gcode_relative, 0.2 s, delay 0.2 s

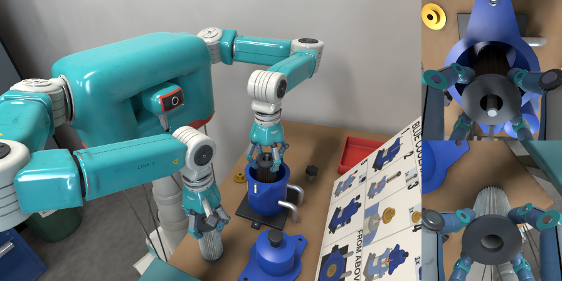R 393 -123 122, 0 0 -100, -96 -29 0, 50, tips 0 -32 122, 32 0 122, 0 32 122, -32 0 122. L 401 104 164, 0 0 -100, 46 89 0, 50, tips 0 31 122, 32 0 122, 0 -32 123, -31 0 122. Base. Camera 713 -342 596, -64 54 -54, 69 71 -12

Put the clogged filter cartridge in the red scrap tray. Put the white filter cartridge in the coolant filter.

T1 G91 G1 X0.3 Y6.9 Z36.2 A0.0 B0.1 C-4.4 S35.4
T2 G91 G1 X0.1 Y0.0 Z31.5 A0.0 B0.0 C0.0 S34.9
